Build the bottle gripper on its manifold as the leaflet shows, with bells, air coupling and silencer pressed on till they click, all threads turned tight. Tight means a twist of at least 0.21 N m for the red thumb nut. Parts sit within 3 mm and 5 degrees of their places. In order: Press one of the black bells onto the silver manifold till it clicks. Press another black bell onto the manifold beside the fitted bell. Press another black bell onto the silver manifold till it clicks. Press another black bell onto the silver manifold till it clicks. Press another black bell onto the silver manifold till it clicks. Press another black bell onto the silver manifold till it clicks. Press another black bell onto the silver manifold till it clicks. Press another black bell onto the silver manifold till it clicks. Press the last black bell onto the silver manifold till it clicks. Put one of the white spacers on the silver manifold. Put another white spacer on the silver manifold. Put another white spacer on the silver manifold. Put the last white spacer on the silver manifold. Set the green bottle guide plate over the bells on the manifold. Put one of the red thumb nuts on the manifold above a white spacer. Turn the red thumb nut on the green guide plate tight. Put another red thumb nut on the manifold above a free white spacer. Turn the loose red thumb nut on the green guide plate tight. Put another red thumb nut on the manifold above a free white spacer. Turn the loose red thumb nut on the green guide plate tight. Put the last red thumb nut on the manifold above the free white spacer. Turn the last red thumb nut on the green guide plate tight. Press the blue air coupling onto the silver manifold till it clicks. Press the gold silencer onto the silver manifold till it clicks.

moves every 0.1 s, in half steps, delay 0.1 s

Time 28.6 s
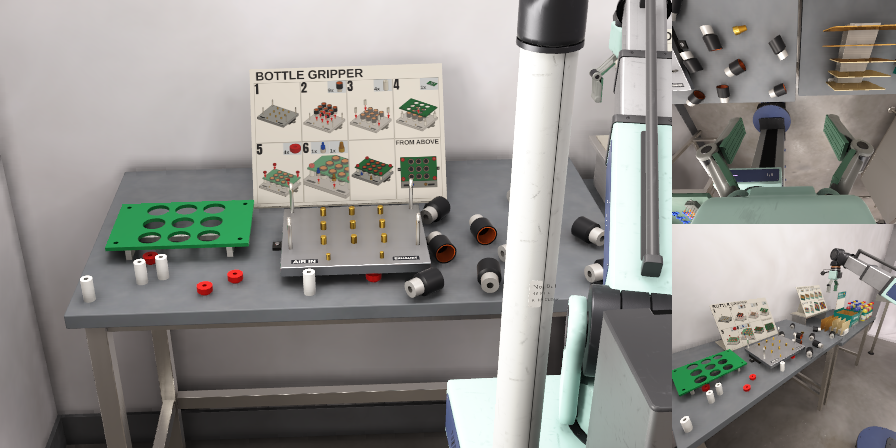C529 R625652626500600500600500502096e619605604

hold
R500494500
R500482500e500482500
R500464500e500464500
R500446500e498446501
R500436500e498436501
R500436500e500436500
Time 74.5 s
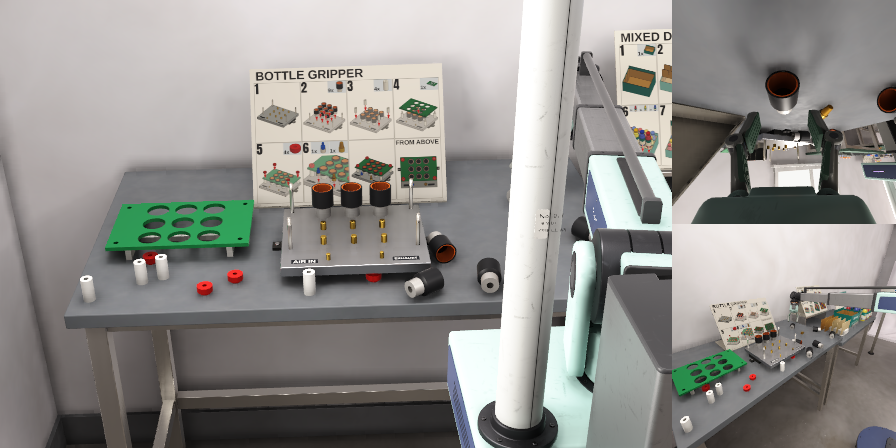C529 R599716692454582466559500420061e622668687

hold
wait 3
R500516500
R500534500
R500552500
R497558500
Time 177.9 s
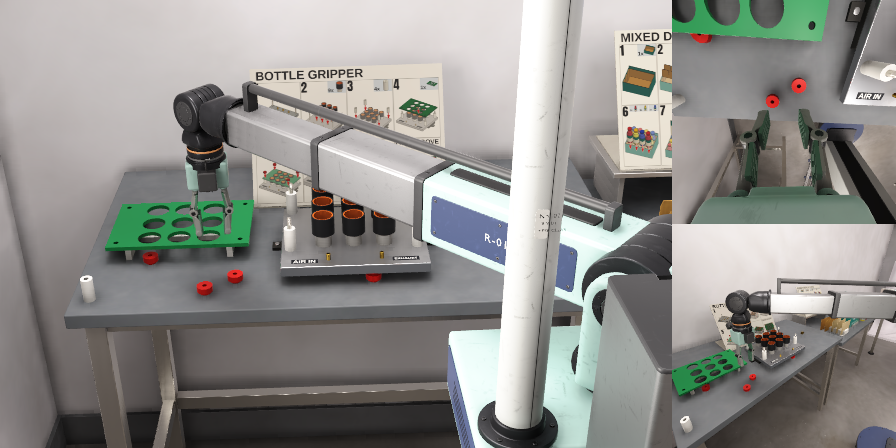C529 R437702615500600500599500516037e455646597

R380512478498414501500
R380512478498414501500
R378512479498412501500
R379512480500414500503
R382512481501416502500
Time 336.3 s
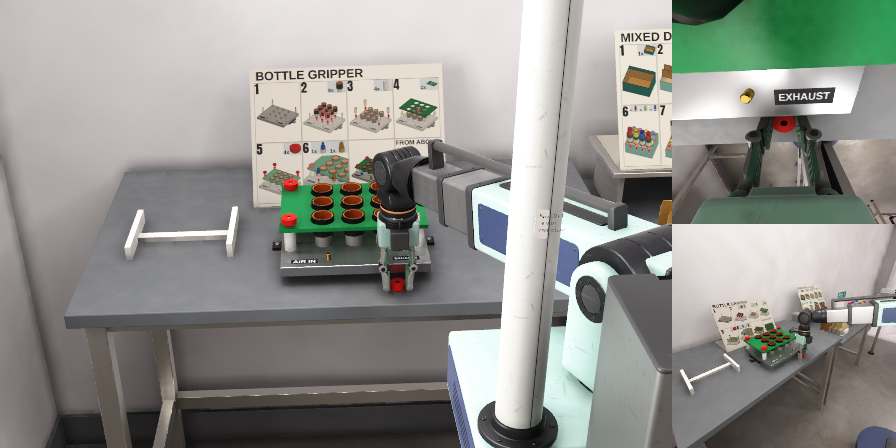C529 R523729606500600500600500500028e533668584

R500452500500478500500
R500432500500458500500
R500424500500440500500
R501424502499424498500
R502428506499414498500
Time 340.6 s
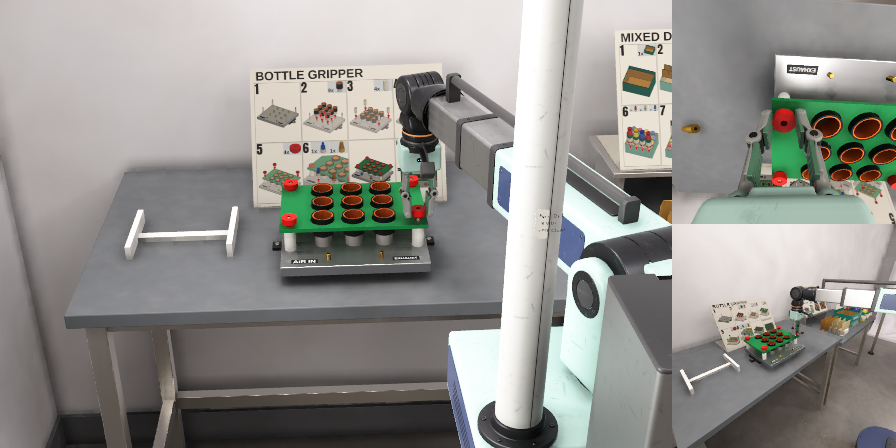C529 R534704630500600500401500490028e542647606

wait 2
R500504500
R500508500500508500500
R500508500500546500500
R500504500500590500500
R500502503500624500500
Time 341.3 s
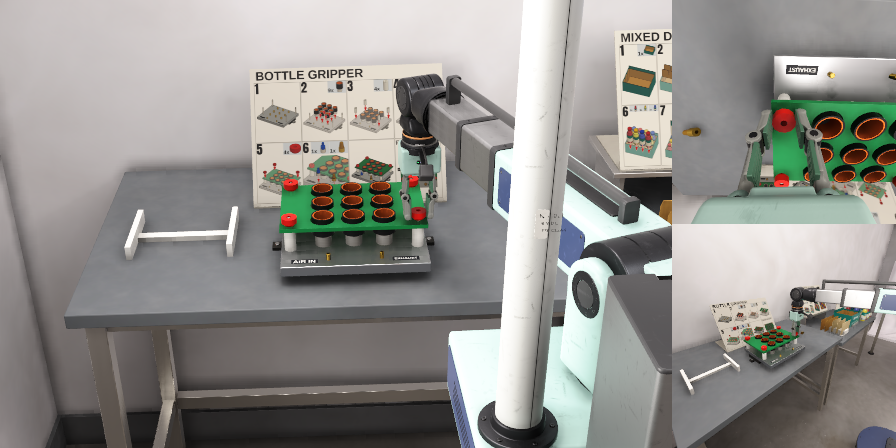C529 R534705630500600500400500497028e542648606

R500502503500636500500
R501502502500640500500
R501502502500640500500
R501502502500642500500
R501502502499642498500
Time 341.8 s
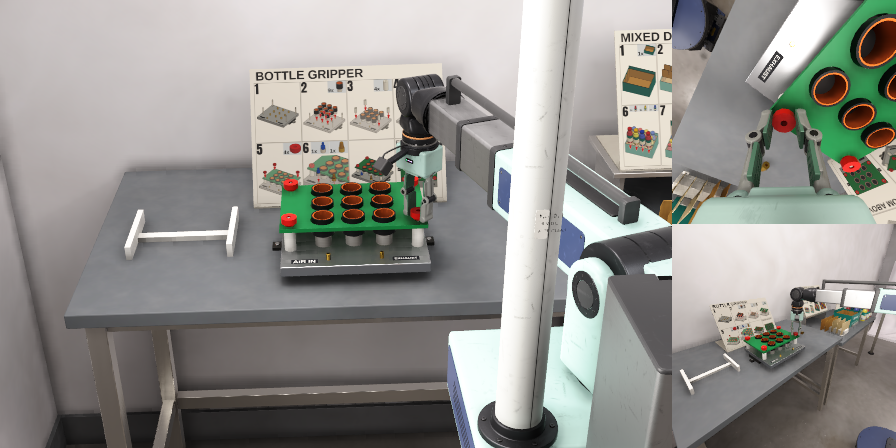C529 R534705630500600500441500580028e542648606

R501502502500642500500
R501502502500640500500
R500502500500640500500
R500502500500640500500
R500502500500640500500
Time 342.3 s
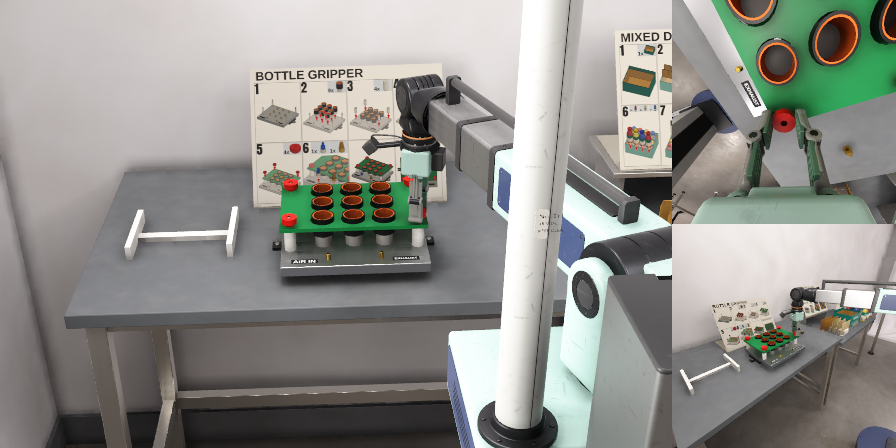C529 R534705630500600500540500592028e542648606

R500502500500640500500
R500502500500640500500
R500502500500642500500
R500502500500642500500
R500502500500640500500
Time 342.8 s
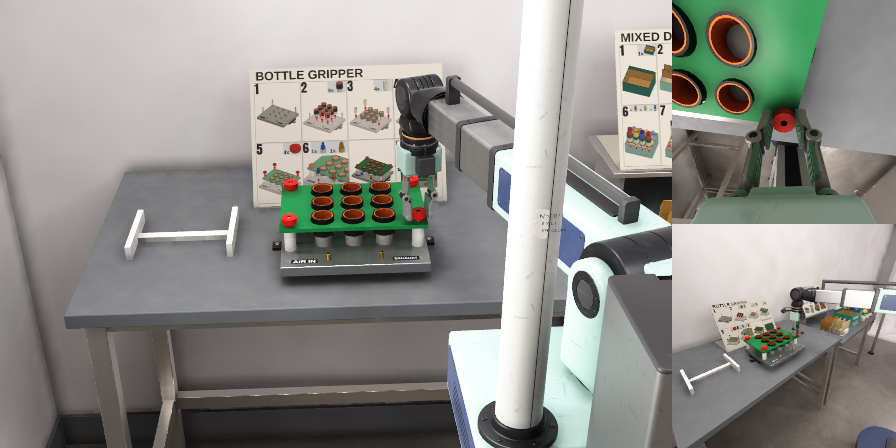C529 R534705630500600500599500511028e542648606

R500502500500640500500
R500502500500640500500
R500502500500640500500
R499502498500640500500
R499502498500640500500
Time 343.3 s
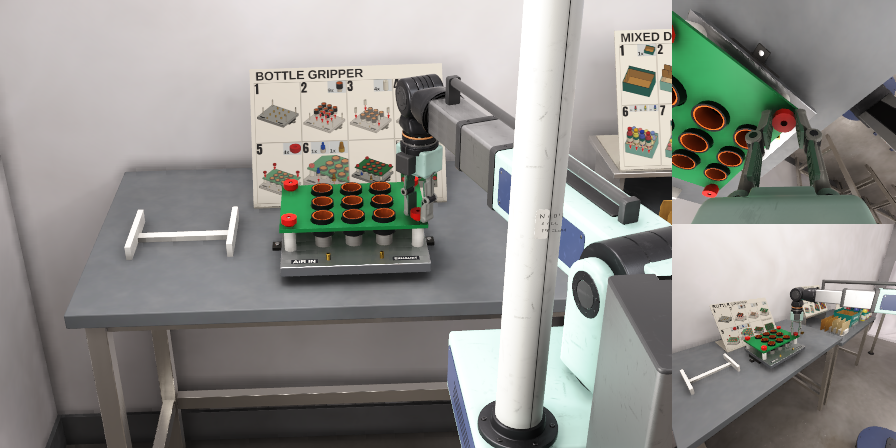C529 R534705630500600500560500420028e542648607

R500500500500642500500
R498500501500642500500
R498500501500640500500
R498500501502640499500
R498500501502632499500
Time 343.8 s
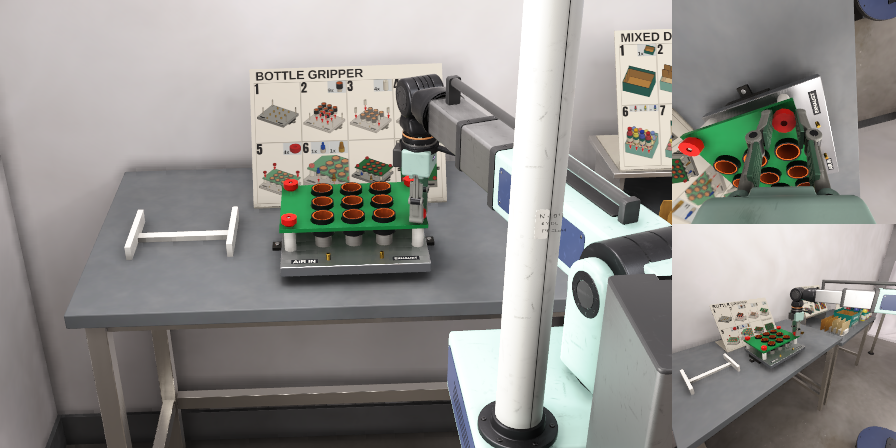C529 R534705630500600500460500408028e542648607

R498500501502594499500
R498500501501550502500
hold
hold
hold
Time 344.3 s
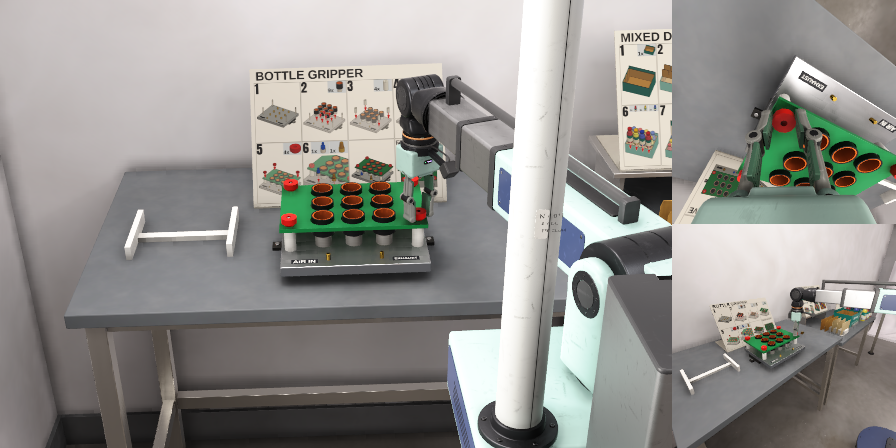C529 R534705630500600500414500449028e542648606

R498500501500500500510
R498500501500500500508
hold
hold
R502500499502490499500
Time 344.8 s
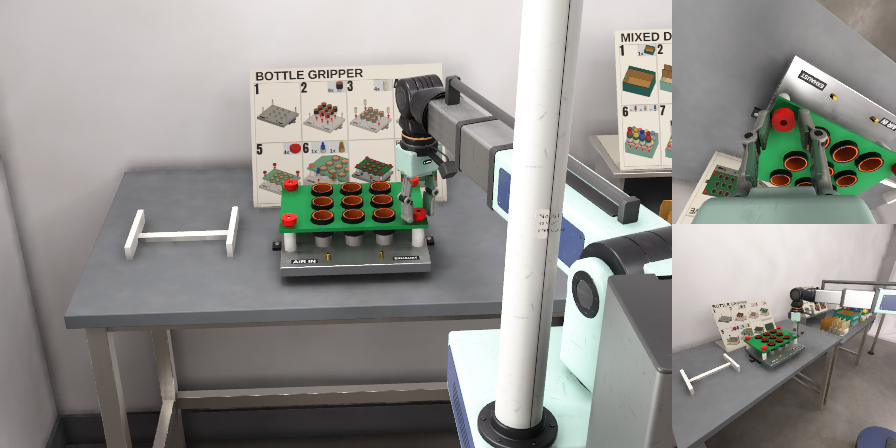C529 R534705630500600500414500449036e542648607

R502500499500452500500
R500500500500408500500
R500500500500376500500
R500500500500364500500
R500500500500362500500
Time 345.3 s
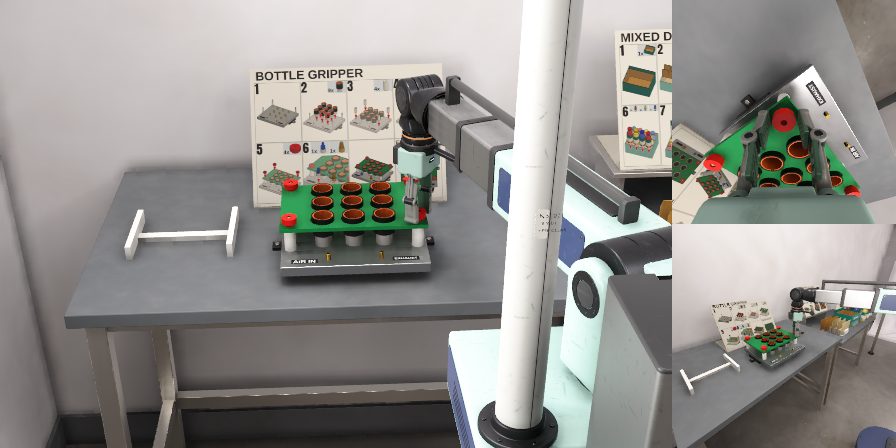C529 R534705630500600500452500412036e542648606

R500500500500360500500
R500500500500360500500
R500500500500360500500
R500500500500360500500
R500500500500360500500
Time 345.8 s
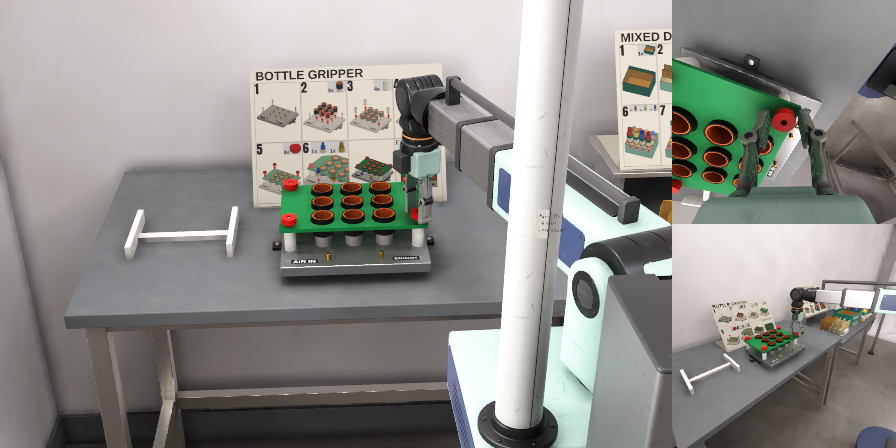C529 R534705630500600500551500414036e542648606

R500500500500360500500
R500500500499360498500
R500500500499360498500
R500500500500360500500
R500500500500360500500
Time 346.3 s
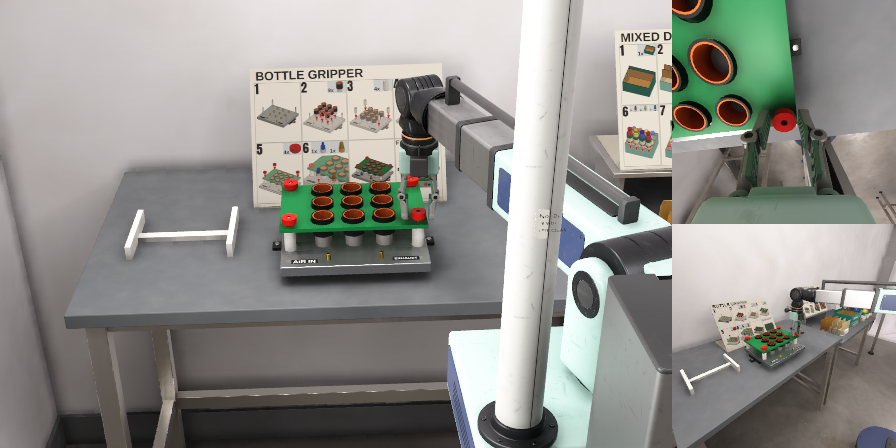C529 R534705630500600500600500501036e542648606

R500500500500360500500
R500500500500360500500
R500500500500358500500
R500500500500358500500
R500500500500360500500
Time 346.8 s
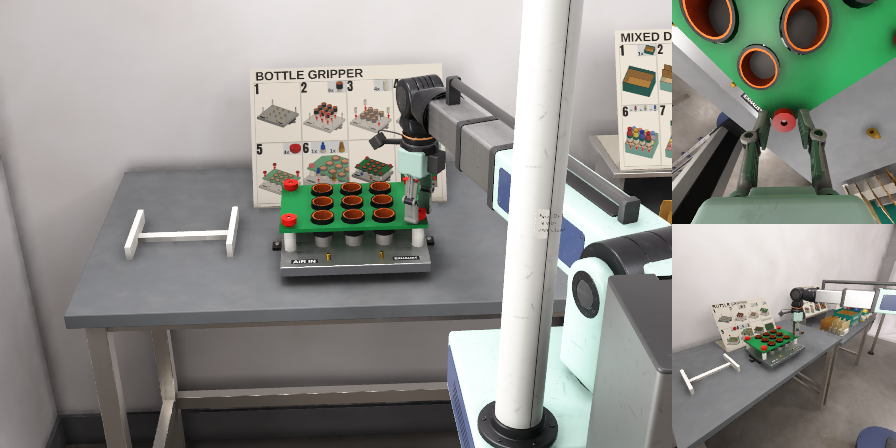C529 R534705630500600500549500587036e542648606

R500500500500360500500
R500500500500360500500
R500500500500360500500
R500500500500360500500
R500500500500360500500
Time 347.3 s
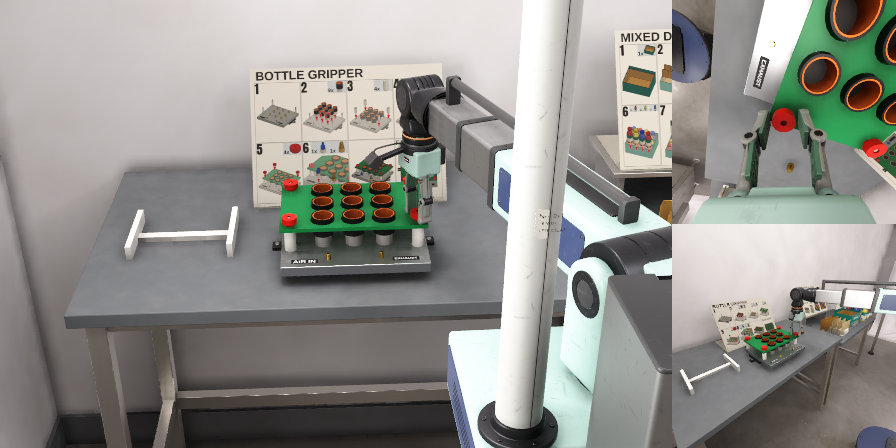C529 R534705630500600500450500586036e542648606

R500500500500360500500
R500500500500360500500
R500500500500368500500
R500500500500406500500
R500500500500450500500
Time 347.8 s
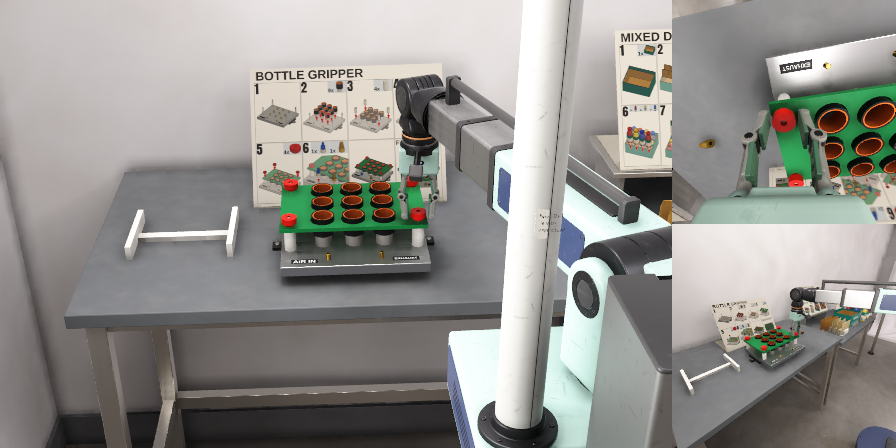C529 R534705630500600500400500503036e542648607

hold
R500500500500496500482
hold
hold
hold
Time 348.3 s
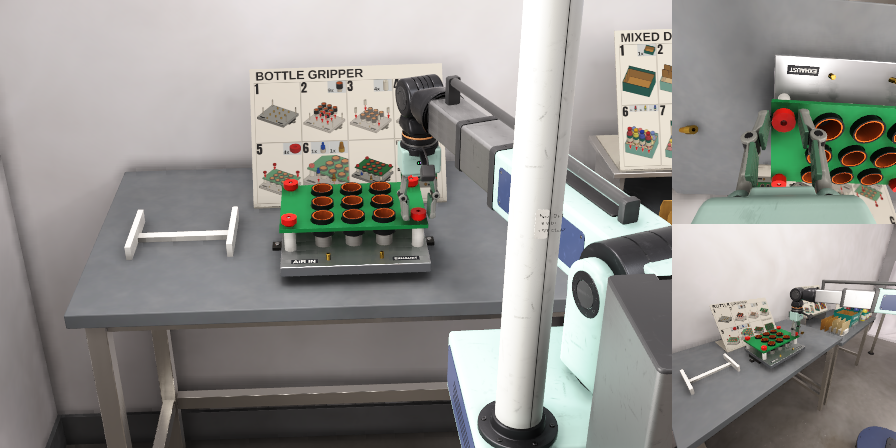C529 R534705630500600500401500489032e542648607

hold
hold
R500500500500508500500
R500500500500548500500
R500500500500592500500
R500500500500624500500
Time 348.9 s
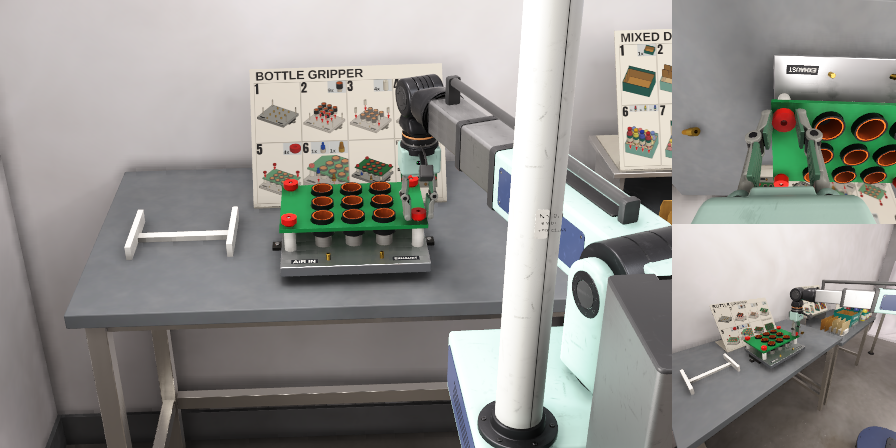C529 R534705630500600500400500497029e542648607

R500500500502636499500
R500500500502640499500
R500500500500640500500
R500500500500640500500
R500500500500640500500
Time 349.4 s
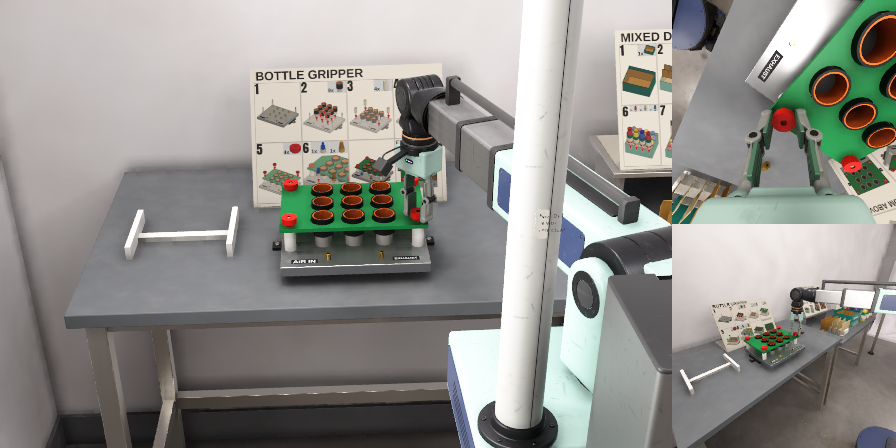C529 R534705630500600500441500581029e542648606

R500500500500640500500
R500500500500640500500
R500500500500640500500
R500500500500640500500
R500500500500640500500
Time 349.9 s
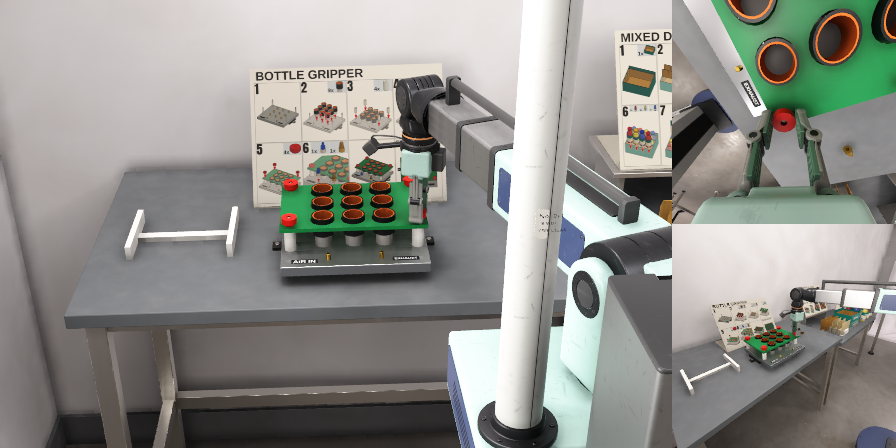C529 R534706630500600500540500592029e542648606

R500500500500642500500
R500500500500642500500
R500500500500640500500
R500500500500640500500
R500500500500640500500
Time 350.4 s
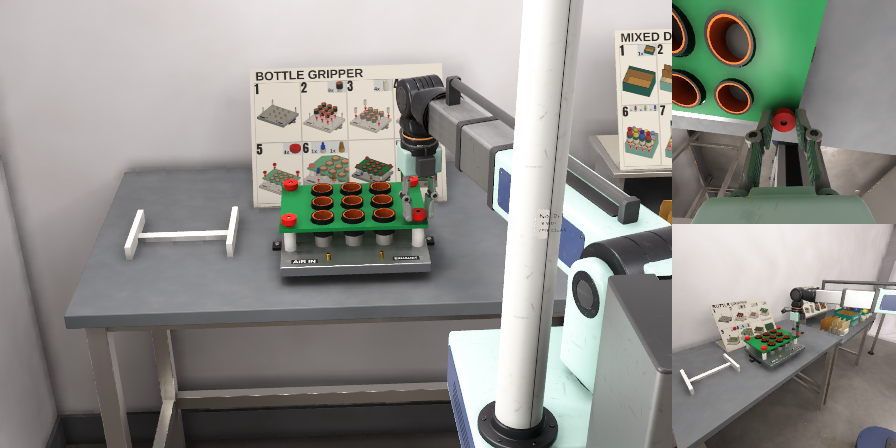C529 R534706630500600500599500511029e542648606

R500500500500640500500
R500500500500640500500
R500500500500640500500
R500500500500642500500
R500500500500642500500
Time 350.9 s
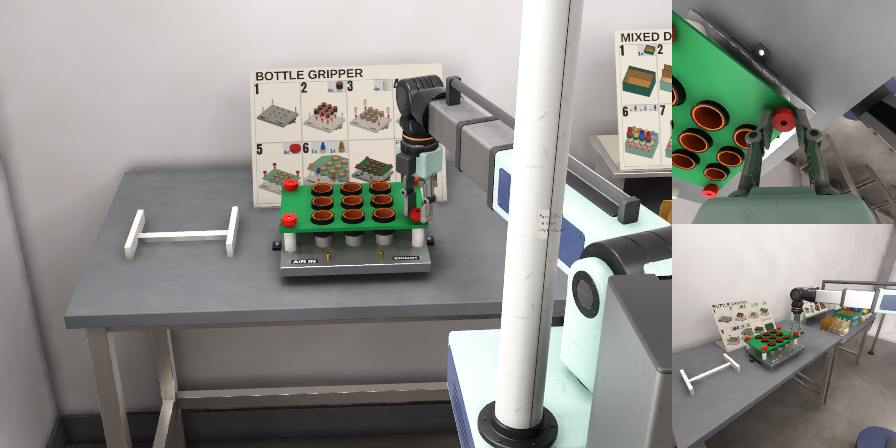C529 R534706630500600500560500420029e542648606

R500500500500640500500
R500500500500640500500
R500500500500640500500
R500500500500640500500
R500500500500632500500
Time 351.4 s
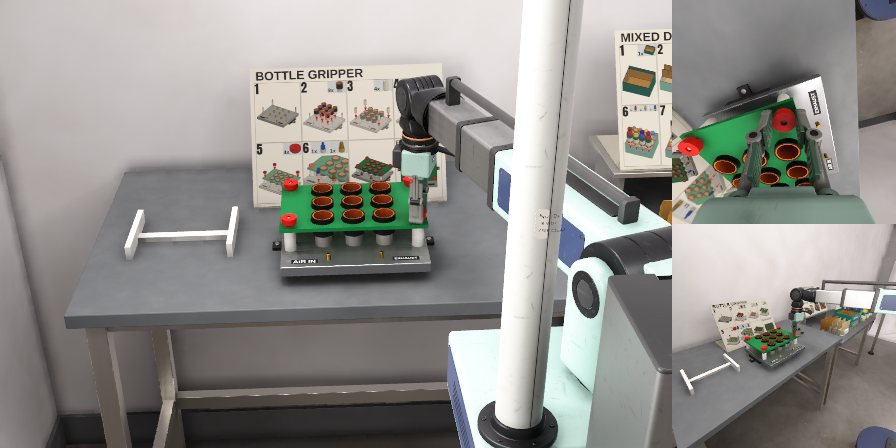C529 R534706630500600500461500408029e542649606

R500500500500594500500
R500500500500550500500
hold
hold
hold
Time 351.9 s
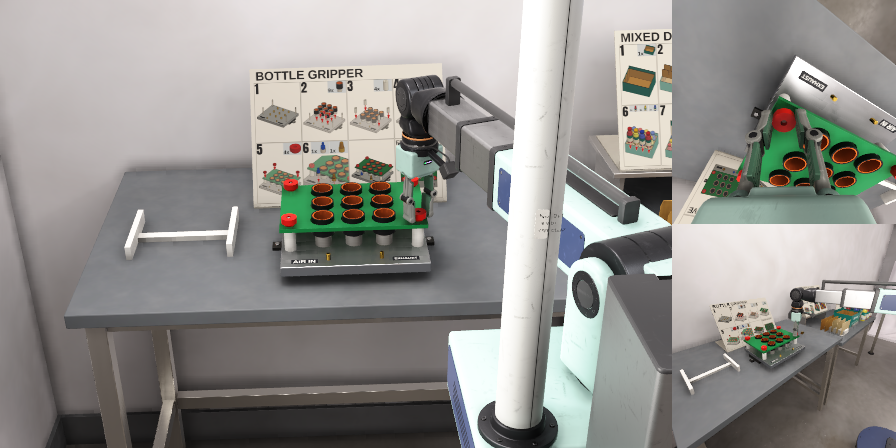C529 R534706630500600500414500448029e542649606

R500500500500500500510
R500500500500500500508
hold
hold
R500500500500492500500
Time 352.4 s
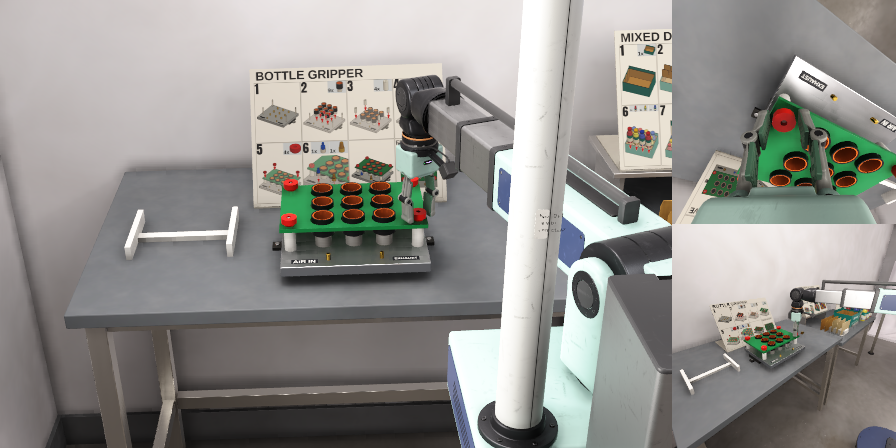C529 R534706630500600500414500449037e542649606

R500500500500454500500
R500500500500410500500
R500500500500376500500
R500500500500364500500
R500500500500360500500
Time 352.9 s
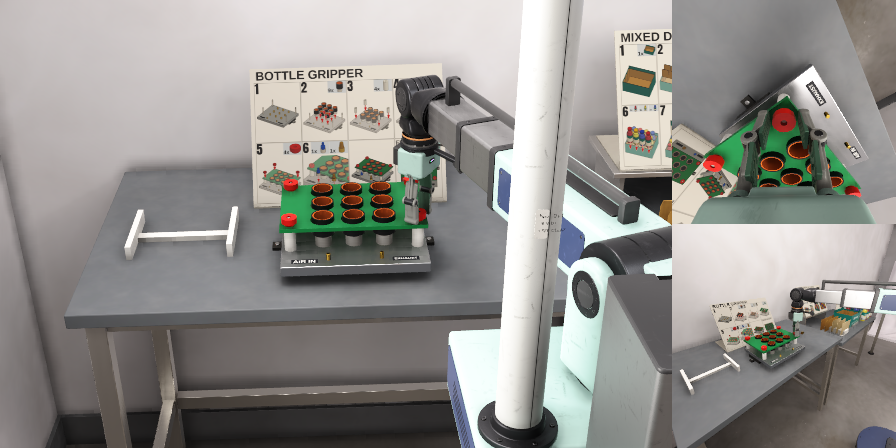C529 R534706630500600500451500413037e542649606

R500500500500360500500
R500500500500360500500
R500500500500360500500
R500500500500360500500
R500500500500360500500
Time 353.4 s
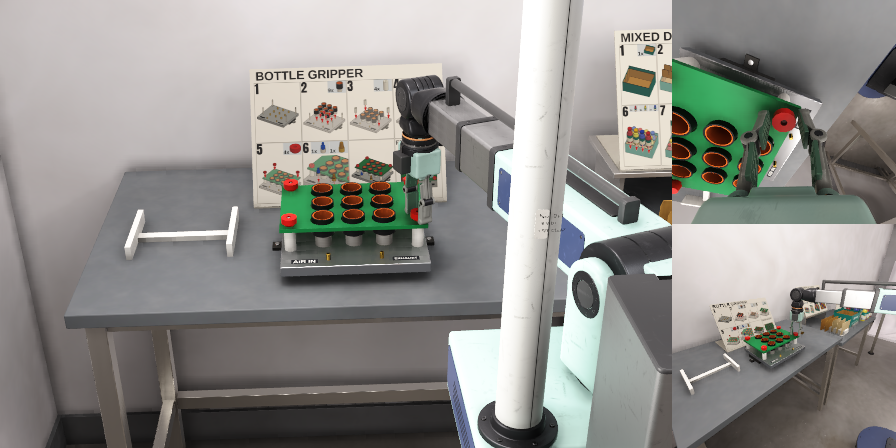C529 R534706630500600500551500414037e542649606

R500500500500360500500
R500500500499360498500
R500500500499360498500
R500500500500360500500
R500500500500360500500
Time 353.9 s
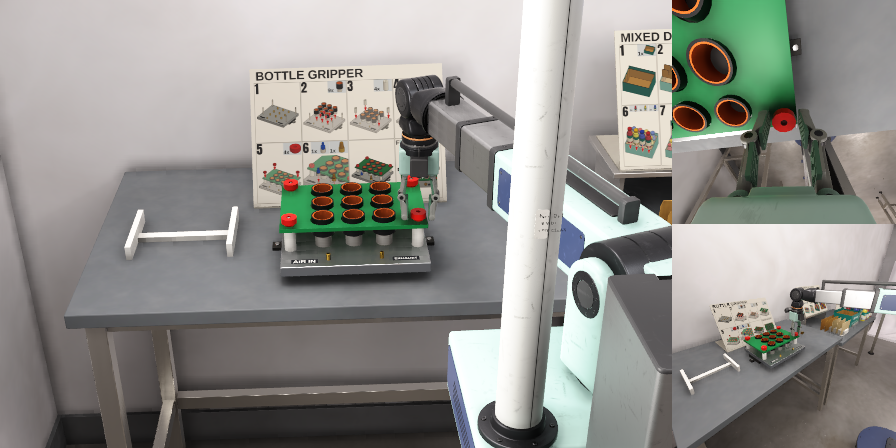C529 R534706630500600500600500501037e542649606

R500500500500360500500
R500500500500360500500
R500500500500360500500
R500500500500360500500
R500500500500360500500
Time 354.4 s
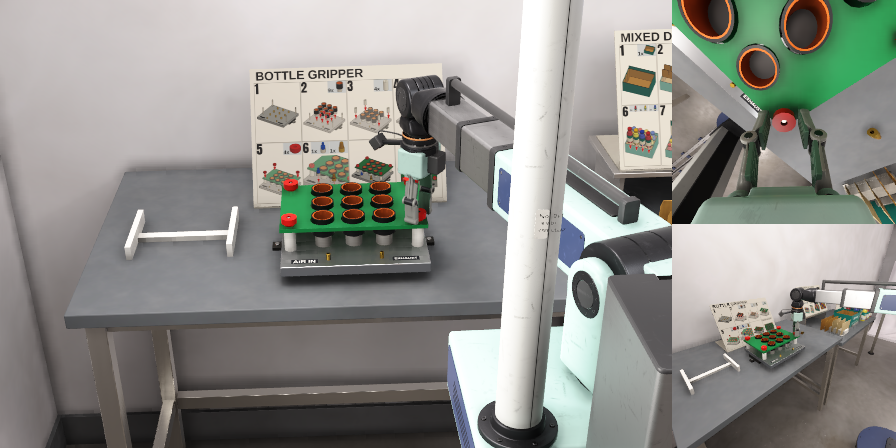C529 R534706630500600500550500587037e542649606

R500500500500358500500
R500500500500358500500
R500500500500360500500
R500500500500360500500
R500500500500360500500
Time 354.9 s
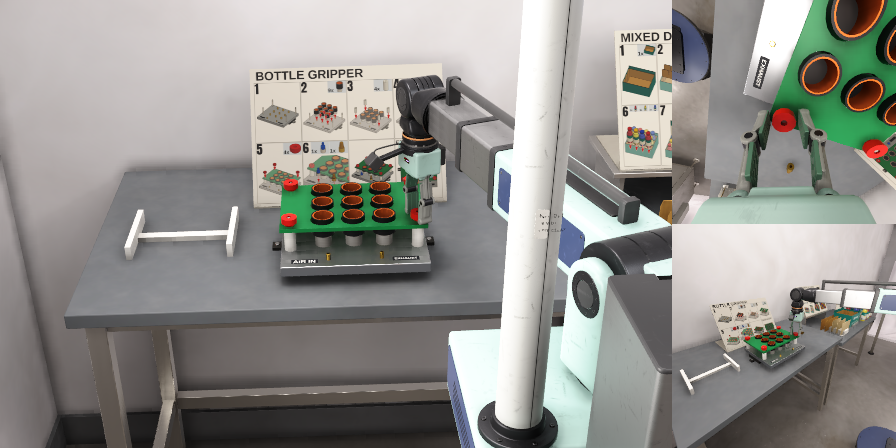C529 R534706630500600500450500586037e542649606

R500500500500360500500
R500500500500360500500
R500500500500368500500
R500500500500406500500
R500500500500450500500
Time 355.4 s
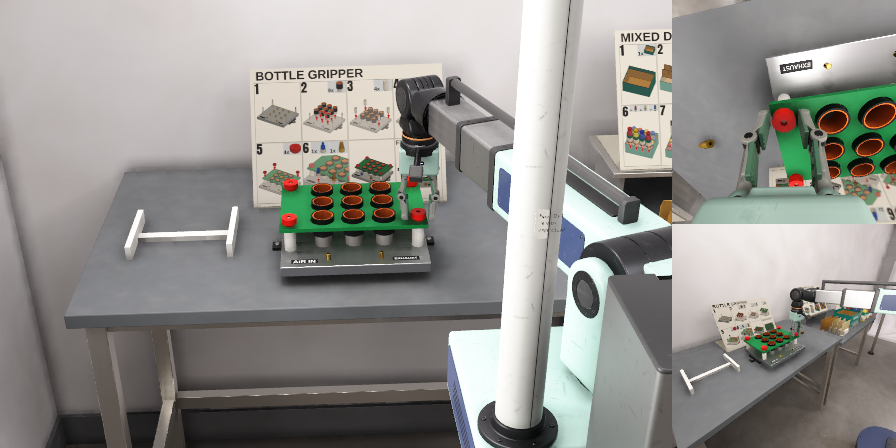C529 R534706630500600500400500503037e542649606

hold
R500500500500496500481
hold
hold
hold
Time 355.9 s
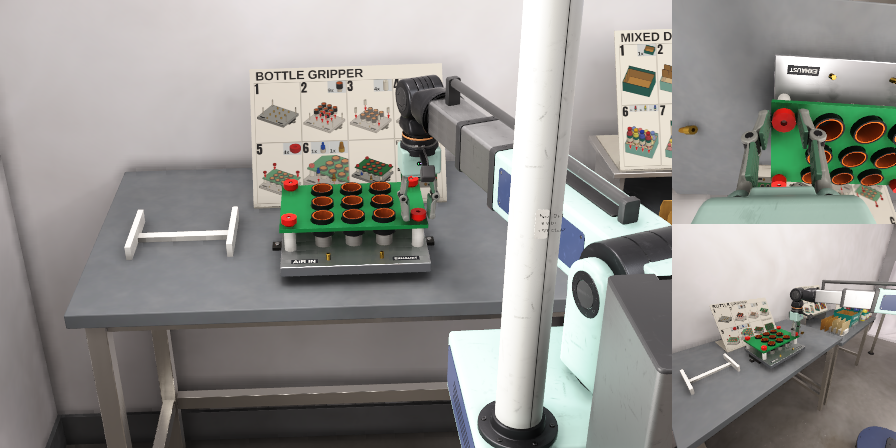C529 R534706630500600500401500489030e542649606

hold
hold
R500500500500508500500
R500500500500548500500
R500500500500592500500
R500500500500624500500
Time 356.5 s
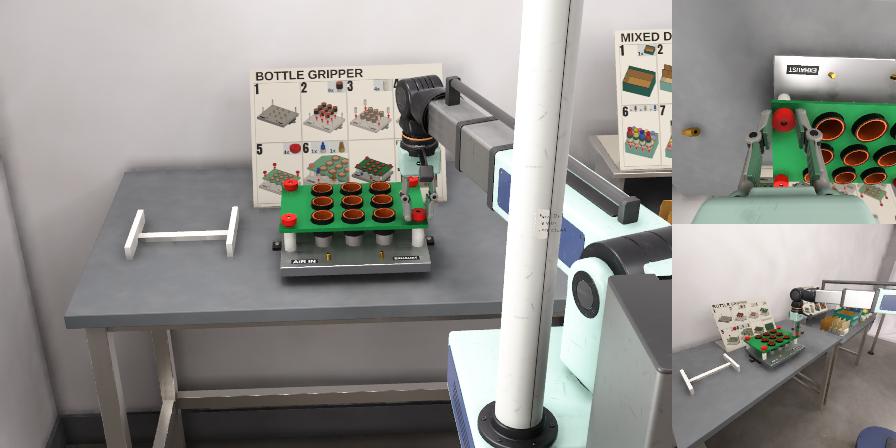C529 R534706630500600500400500497028e542649606

R500500500500636500500
R500500500500640500500
R500500500500640500500
R500500500502640499500
R500500500502640499500
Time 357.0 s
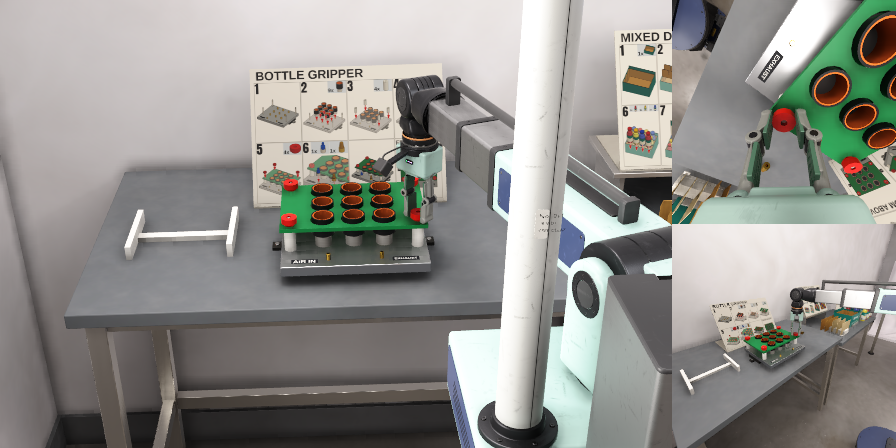C529 R534706630500600500441500581028e542649606

R500500500500640500500
R500500500500640500500
R500500500500640500500
R500500500500640500500
R500500500502642499500
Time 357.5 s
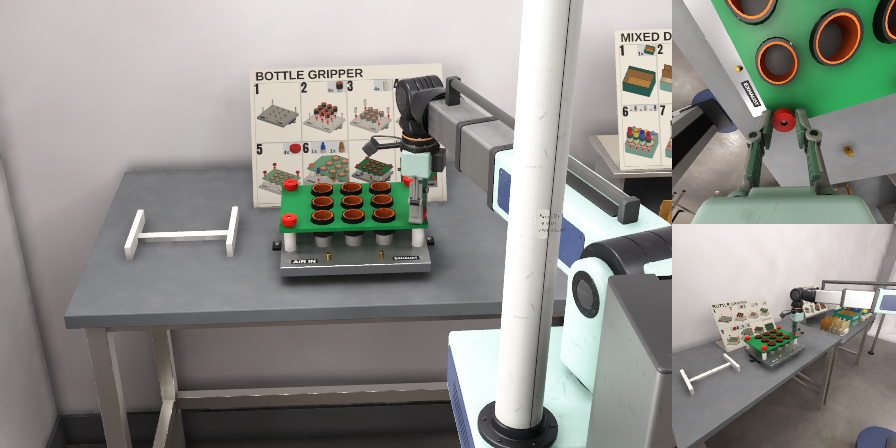C529 R534706630500600500540500592028e542649607

R500500500502642499500
R500500500502640499500
R500500500502640499500
R500500500502640499500
R500500500500640500500
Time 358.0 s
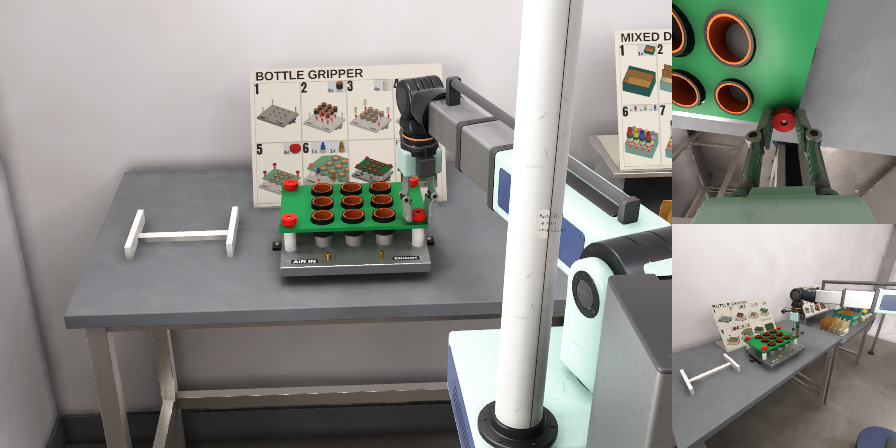C529 R534706630500600500599500511028e542649606

R500500500500640500500
R500500500500640500500
R500500500500642500500
R500500500500642500500
R500500500500640500500
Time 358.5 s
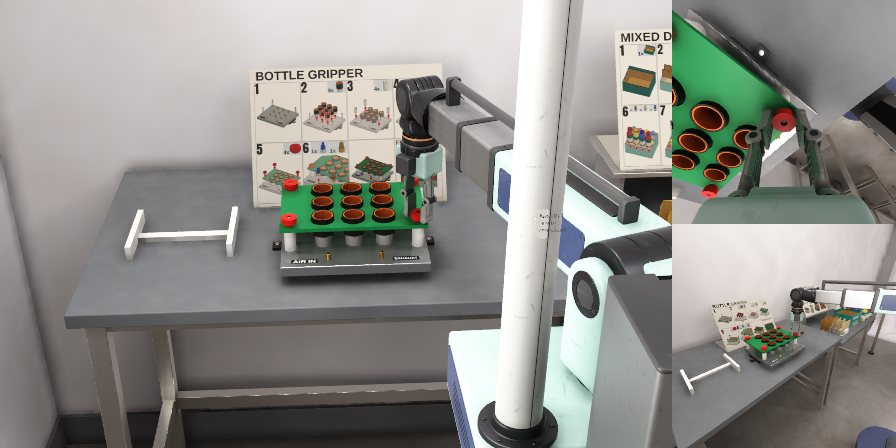C529 R534706630500600500560500420028e542649606

R500500500500640500500
R500500500500640500500
R500500500500640500500
R500500500500640500500
R500500500500634500500
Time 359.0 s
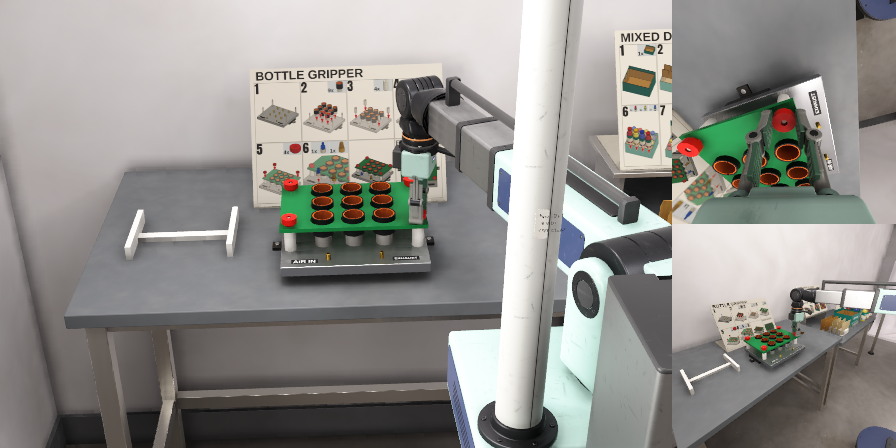C529 R534706630500600500461500408028e542649606

R500500500500594500500
R500500500500550500500
hold
hold
hold
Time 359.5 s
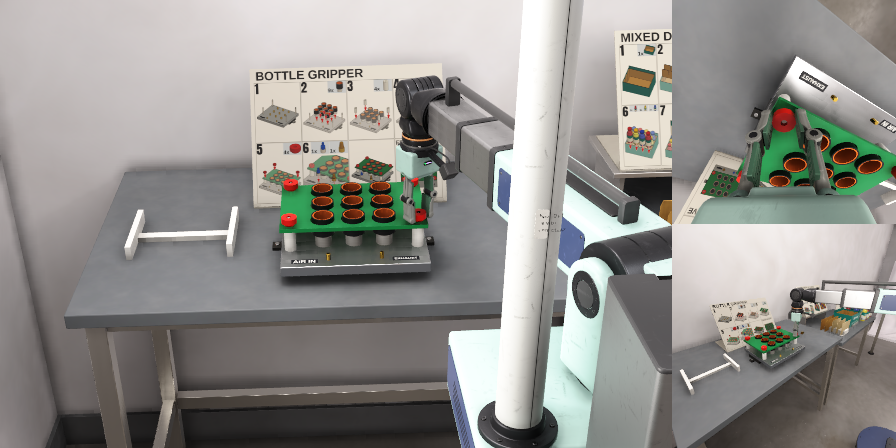C529 R534706630500600500414500449028e542649606

R500500500500500500510
R500500500500500500508
hold
hold
R500500500500492500500
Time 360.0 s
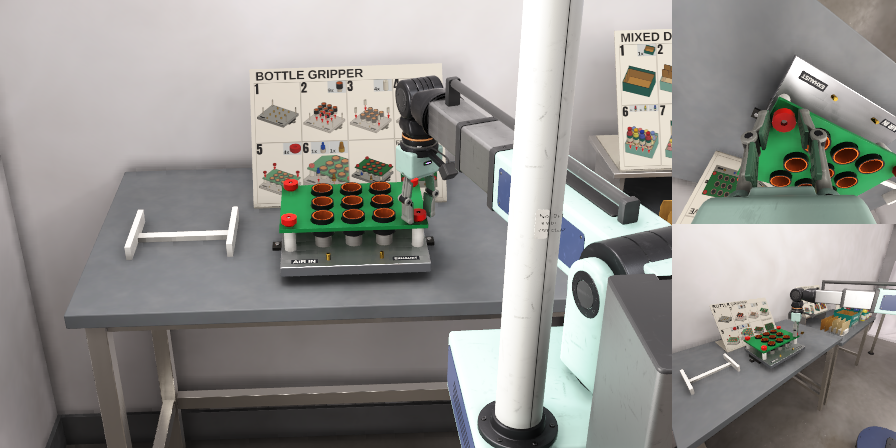C529 R534706630500600500414500449037e542649606

R500500500500454500500
R500500500500410500500
R500500500500376500500
R500500500500364500500
R500500500500360500500
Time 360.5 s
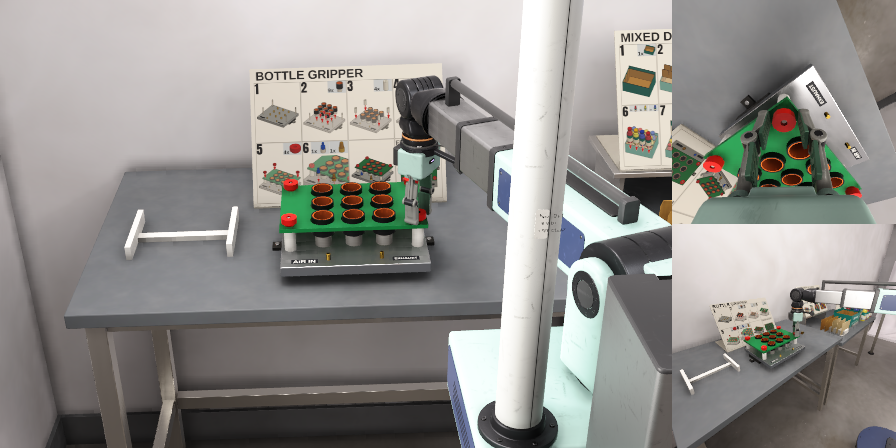C529 R534706630500600500451500413037e542649606

R500500500500360500500
R500500500500360500500
R500500500500360500500
R500500500500360500500
R500500500500360500500
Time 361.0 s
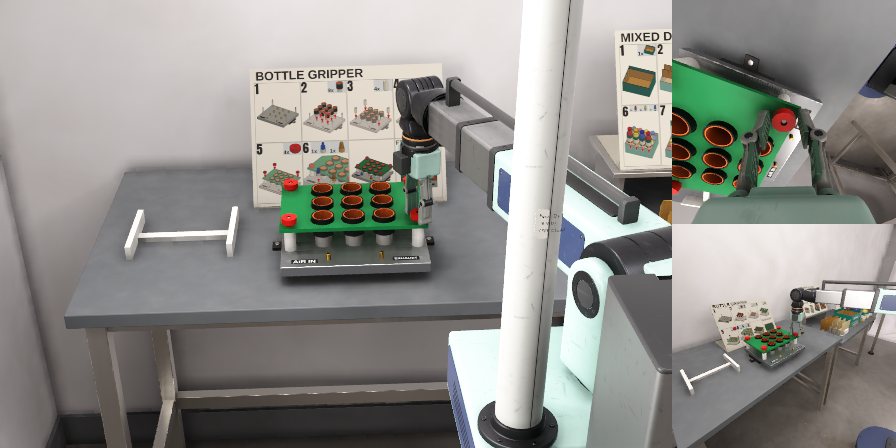C529 R534706630500600500551500414037e542649606

R500500500499360498500
R500500500499360498500
R500500500500358500500
R500500500500360500500
R500500500500360500500
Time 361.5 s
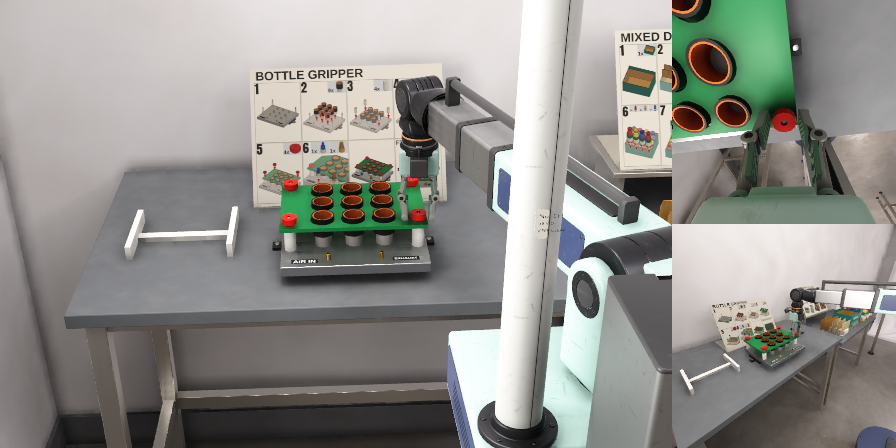C529 R534706630500600500600500501037e542649606

R500500500500360500500
R500500500500360500500
R500500500500360500500
R500500500500360500500
R500500500500360500500
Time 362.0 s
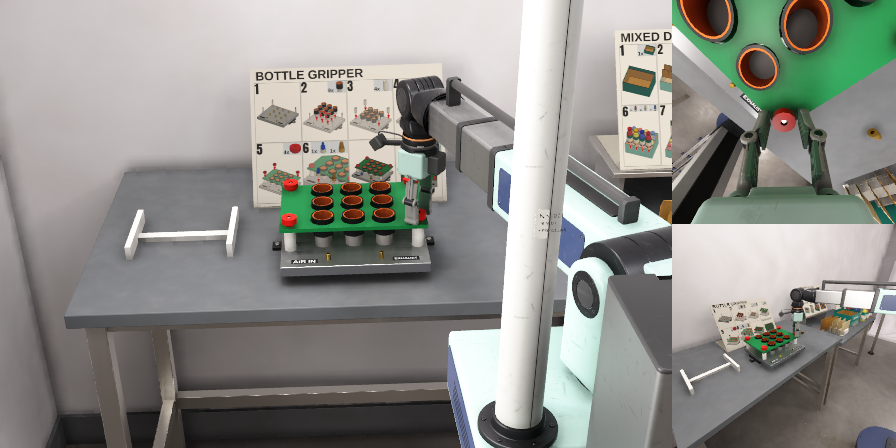C529 R534706630500600500550500587037e542649606

R500500500500360500500
R500500500500360500500
R500500500500360500500
R500500500500358500500
R500500500500358500500
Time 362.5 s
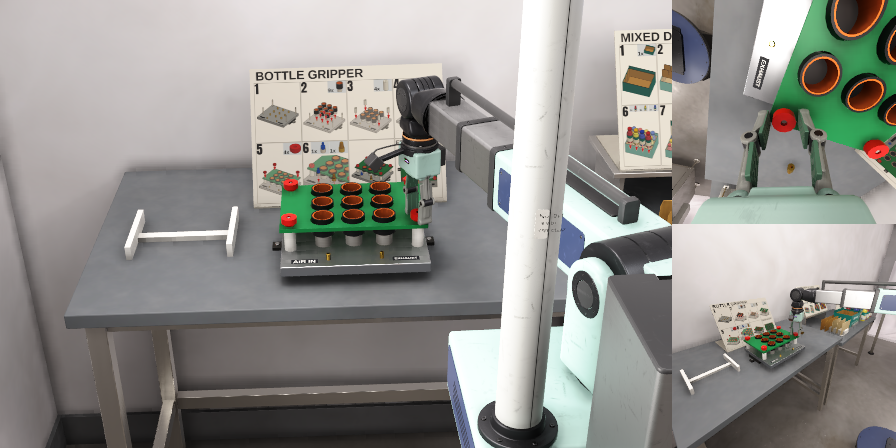C529 R534706630500600500450500587037e542649606

R500500500502360499500
R500500500502360499500
R500500500500368500500
R500500500500406500500
R500500500500450500500
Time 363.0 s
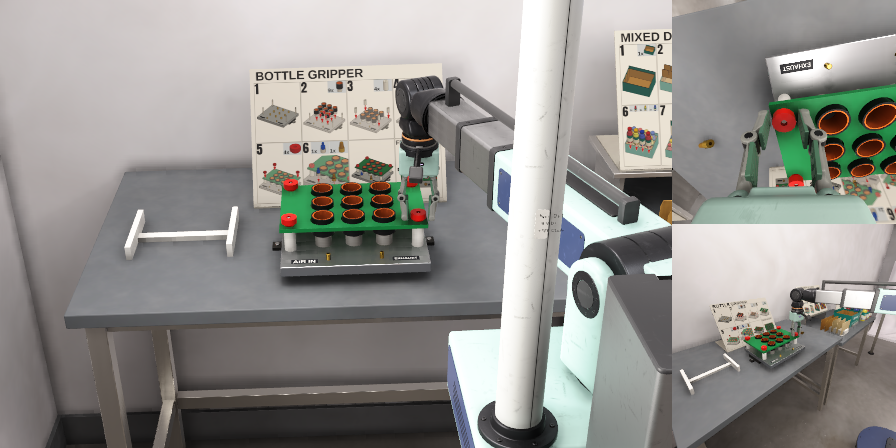C529 R534706630500600500400500503037e542649606

R500500500500484500500
R500500500500498500481
hold
hold
R500500500500500500500
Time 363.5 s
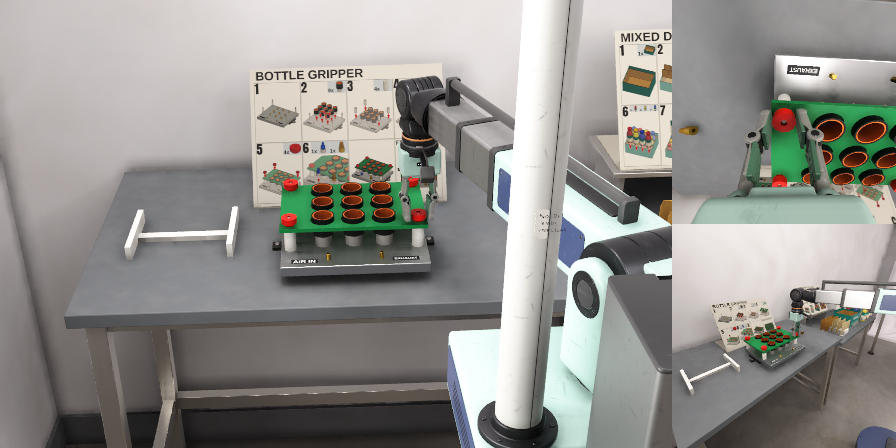C529 R534706630500600500401500490029e542649606

R500500500500508500500
R500500500500546500500
R500500500500590500500
R500500500500624500500
R500500500500636500500
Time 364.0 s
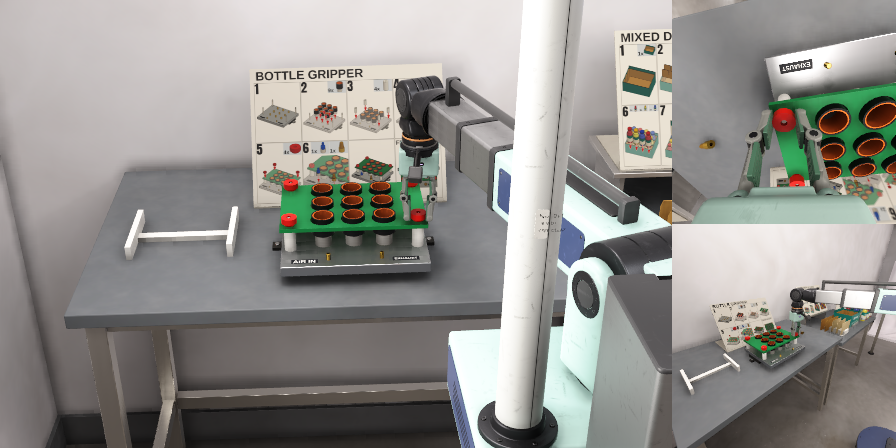C529 R534706630500600500402500522028e542649606

R500500500500640500500
R500500500500640500500
R500500500500640500500
R500500500500640500500
R500500500500640500500
